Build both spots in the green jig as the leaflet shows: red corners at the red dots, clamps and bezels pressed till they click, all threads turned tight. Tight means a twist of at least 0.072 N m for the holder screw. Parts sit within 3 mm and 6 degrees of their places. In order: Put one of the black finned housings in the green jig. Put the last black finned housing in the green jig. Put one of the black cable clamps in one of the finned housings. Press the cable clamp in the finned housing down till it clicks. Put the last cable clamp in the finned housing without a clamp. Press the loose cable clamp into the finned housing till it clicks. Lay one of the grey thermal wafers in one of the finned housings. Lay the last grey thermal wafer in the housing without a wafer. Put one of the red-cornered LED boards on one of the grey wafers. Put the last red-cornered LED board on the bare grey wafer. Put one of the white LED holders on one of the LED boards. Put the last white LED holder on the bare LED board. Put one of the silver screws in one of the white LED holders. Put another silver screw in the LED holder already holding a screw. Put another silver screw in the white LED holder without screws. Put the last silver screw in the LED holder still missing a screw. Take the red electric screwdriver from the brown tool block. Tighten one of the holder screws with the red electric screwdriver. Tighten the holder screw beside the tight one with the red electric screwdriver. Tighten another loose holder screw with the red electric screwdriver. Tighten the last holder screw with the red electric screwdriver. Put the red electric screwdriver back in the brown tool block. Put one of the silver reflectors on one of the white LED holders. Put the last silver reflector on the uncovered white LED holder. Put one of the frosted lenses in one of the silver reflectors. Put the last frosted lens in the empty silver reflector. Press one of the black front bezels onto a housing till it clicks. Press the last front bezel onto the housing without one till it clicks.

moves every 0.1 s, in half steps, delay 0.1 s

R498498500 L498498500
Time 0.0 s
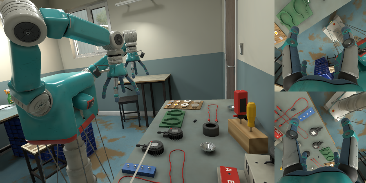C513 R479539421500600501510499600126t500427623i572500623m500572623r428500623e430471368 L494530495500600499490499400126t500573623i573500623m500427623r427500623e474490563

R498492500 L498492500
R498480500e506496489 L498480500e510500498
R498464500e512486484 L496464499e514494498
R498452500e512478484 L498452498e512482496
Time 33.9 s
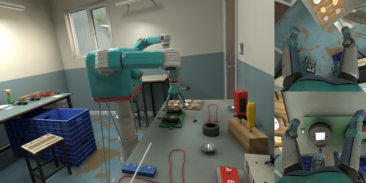C513 R554593524499600499408499460117t500435624i593500611m500566624r404500608e539513458 L562532611500600500480500402126t500573623i573500623m500427623r427500623e514482666

R509496484502496500500t500508500m500489500
R512496479502494500500t500506500m500489500
R513496475500492500500t500505500m500489500
R516496470500492502500t500505500m500489500
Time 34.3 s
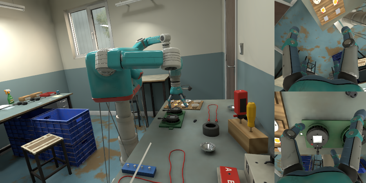C513 R556592521499600500410499457097t500444623i594500611m500554624r404500608e539513455 L562532611500600500480500402126t500573623i573500623m500427623r427500623e514482666

R521496465500492502500t500506500m500489499
R523496461502490500500t500507500m500489496
R524498456502488500500t500508500m500488492
R525500454500488500500t500508499m500487489
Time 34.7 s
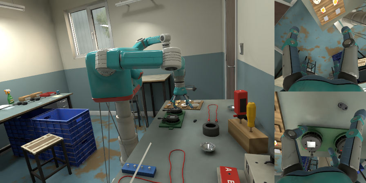C513 R562592511499600501414499449074t500452623i594500610m500539620r404500608e538512447 L562532611500600500480500402126t500573623i573500623m500427623r427500623e514482666

R527502454500488500500t500508497m500489491
R527504454502488502500t500508495m500496495
R527508454502488502500t500510492m500497498
R526512456502486500500t500511492m500499499
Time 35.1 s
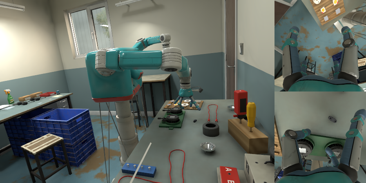C513 R568593502498600502419500442054t500463618i594500610m500530611r404500608e537513441 L562532611500600500480500402126t500573623i573500623m500427623r427500623e514482666

R524516458500488500500t500510496i501500499m500491496r502500501
R521518463500490500500t500497502i502500498m500499500r501500500
R518522468500492500500t500498500r500500499
R513526475500494500500t500500496r498500499
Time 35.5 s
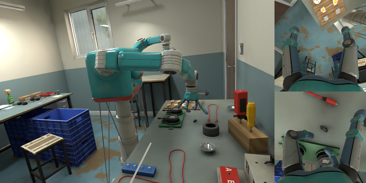C513 R573597494498600502423500436044t500468616i594500611m500526610r405500609e536515438 L562532611500600500480500402126t500573623i573500623m500427623r427500623e514482666

R509526484500494500500t500505495
R506522491t500507496i501500499m500491496r500500501
R503520495t500501499i502500498m500501500r501500501
R502514498t500502499m500494498
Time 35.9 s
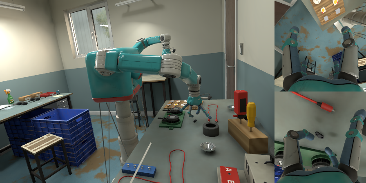C513 R575603491497600502425500433038t500473611i594500611m500525610r403500608e535519437 L562532611500600500480500402126t500573623i573500623m500427623r427500623e514482666

R500510498t500499500i503500497m500505502
Rr499500499
R498500500i502500498
R498498500
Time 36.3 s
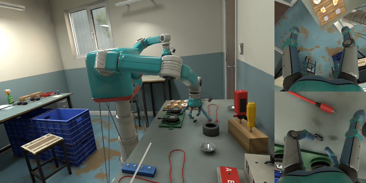C513 R575605490498600502425500434041t500472611i593500611m500527611r405500610e535520438 L562532611500600500480500402126t500573623i573500623m500427623r427500623e514482666

hold
Ri502500498
hold
Ri502500498
Ri502500498
Ri502500498
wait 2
R499512504i504500497
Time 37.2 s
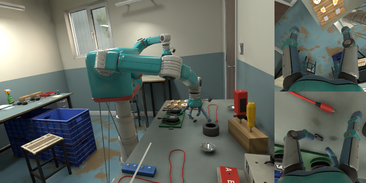C513 R575606490498600502425500434043t500472611i590500614m500528611r405500610e535521438 L562532611500600500480500402126t500573623i573500623m500427623r427500623e514482666

R500526508502502500500
R498530509
R499526504i503500497
R498516500i503500497
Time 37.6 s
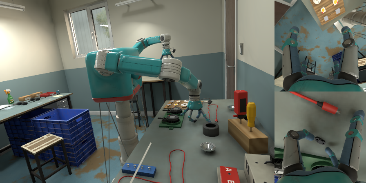C513 R575610492498600503425500434043t500472611i593500612m500528611r405500610e535524440 L562532611500600500480500402126t500573623i573500623m500427623r427500623e514482666

R498506500i503500497r499500499
Ri502500498r499500499
Ri503500498
Rt500505500i503500497m500496500r502500502
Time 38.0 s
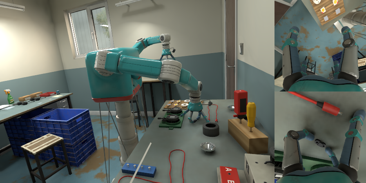C513 R575612492497600504425501434043t500472611i594500611m500528611r402500607e534525440 L562532611500600500480500402126t500573623i573500623m500427623r427500623e514482666

Rt500506500m500495500r502500502
Rm500495500
Rt500504500m500495500
Rm500495500
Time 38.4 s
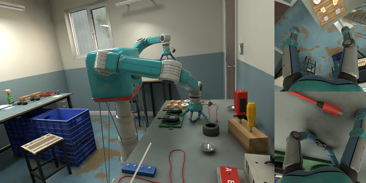C513 R575612492497600504425501434033t500478611i596500608m500524611r401500606e534525440 L562532611500600500480500402126t500573623i573500623m500427623r427500623e514482666

Rt500503500m500495500
Rt500498500m500499499
Rt500500499i498500502m500496498r504500503
Rt500501498i496500503m500496497r506500505
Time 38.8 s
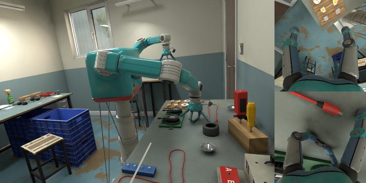C513 R575612492497600504425501434029t500479611i596500608m500521612r401500606e534525440 L562532611500600500480500402126t500573623i573500623m500427623r427500623e514482666

Rt500503498i495500504m500496498
Rt500503499i495500504r505500504
Ri495500504r505500504
Ri495500504r505500505
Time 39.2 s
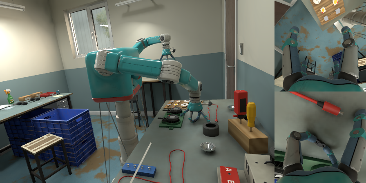C513 R575612492497600504425501434028t500478610i594500610m500520610r402500607e534525440 L562532611500600500480500402126t500573623i573500623m500427623r427500623e514482666

R498498500i495500504r506500506
R496482503498498498500i495500504r506500505
R495464505498494500500i495500504
R492448510498478500500i494500504r507500506
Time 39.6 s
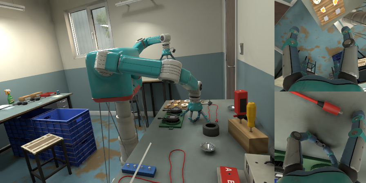C513 R575610492497600503426500433028t500479611i590500613m500520610r406500611e535523440 L562532611500600500480500402126t500573623i573500623m500427623r427500623e514482666

R487440517500458500500
R482444524500440502500t500503499i495500503
R479454529500432502500
R478462531500428502500
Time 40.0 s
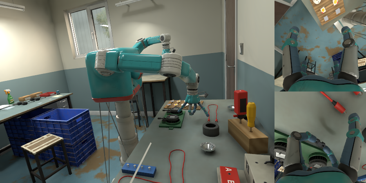C513 R572599496496600502453500412028t500479611i585500617m500520610r411500615e536516440 L562532611500600500480500402126t500573623i573500623m500427623r427500623e514482666

R475466530499428504500
R475472530499426504500
R477474529500426502500
R477478529501426504500
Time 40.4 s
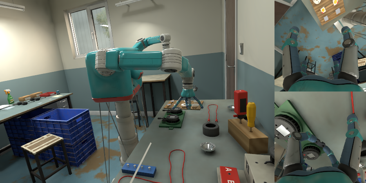C513 R568593502494600499499499400028t500479611i583500618m500520610r411500615e537513443 L562532611500600500480500402126t500573623i573500623m500427623r427500623e514482666

R477480529499428504500
R478482531498428502500
R478484531498426502500
R477486529498426502500
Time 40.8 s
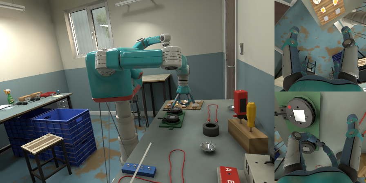C513 R562589509494600495557499418028t500479611i583500618m500520610r411500615e539510449 L562532611500600500480500402126t500573623i573500623m500427623r427500623e514482666

R477488529500428502500
R475490530500428502500
R477490529498428502500
R475492530498426502500
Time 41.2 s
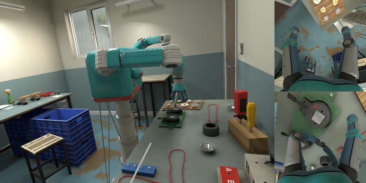C513 R558587514497600493589500454028t500479611i583500618m500520610r411500615e539509453 L562532611500600500480500402126t500573623i573500623m500427623r427500623e514482666

R477496529498426502500
R477498529498428500500
R477498527498428500500
R475500530498426502500
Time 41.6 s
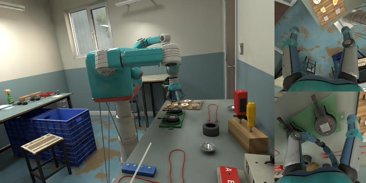C513 R553586520501600490600500507028t500479611i583500618m500520610r411500615e539508458 L562532611500600500480500402126t500573623i573500623m500427623r427500623e514482666

R475506530498426502500
R475512530498426502500
R477516527500428500500
R481522524500436500500
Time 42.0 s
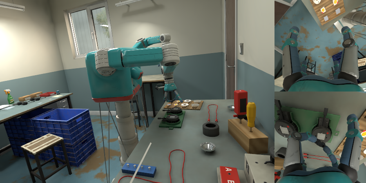C513 R548588527505599491581501559028t500479611i583500618m500520610r411500615e539508464 L562532611500600500480500402126t500573623i573500623m500427623r427500623e514482666

R484528520500448500500t500503498m500497500
R488532513500466500500
R493528506500482500500
R496516503
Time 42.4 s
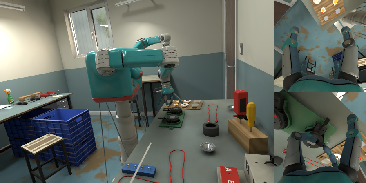C513 R545594531509599494552501585028t500479611i583500618m500520611r411500615e539511468 L562532611500600500480500402126t500573623i573500623m500427623r427500623e514482666

hold
R500498500500500500500
hold
hold
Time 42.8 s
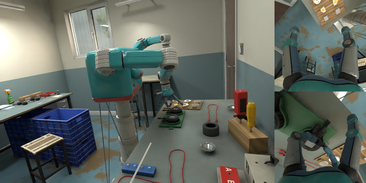C513 R545596531509599494549501587028t500480611i583500618m500521612r411500615e539513468 L562532611500600500480500402126t500573623i573500623m500427623r427500623e514482666

hold
Rt500503498m500495498
hold
hold
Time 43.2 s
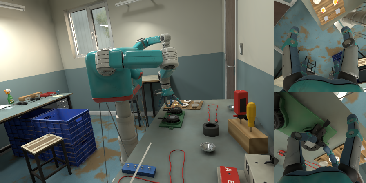C513 R545596531509599494550501587028t500480611i583500618m500520612r411500615e539513468 L562532611500600500480500402126t500573623i573500623m500427623r427500623e514482666

R487506497496504503500
R476516493493510506500
R476520493495510507500
R483516495497506505500
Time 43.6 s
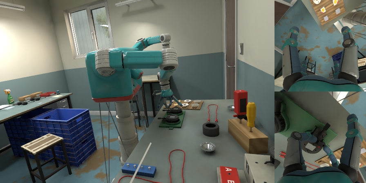C513 R542598530506599491552504585027t500480611i583500618m500520612r411500615e538514469 L562532611500600500480500402126t500573623i573500623m500427623r427500623e514482666

R491508498
hold
hold
hold
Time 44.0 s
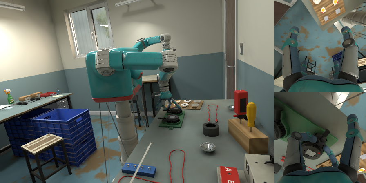C513 R540601530504599490555506584027t500480611i583500618m500520612r411500615e538516469 L562532611500600500480500402126t500573623i573500623m500427623r427500623e514482666

hold
R500502500
R502504498
R502508498
R500508500
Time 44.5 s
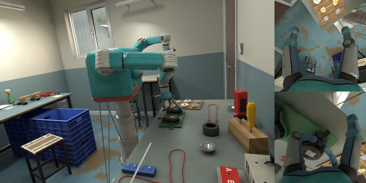C513 R541602529504599490555506584027t500480611i583500618m500520612r411500615e538516469 L562532611500600500480500402126t500573623i573500623m500427623r427500623e514482666

R498506500
hold
R498498500500500502500
hold
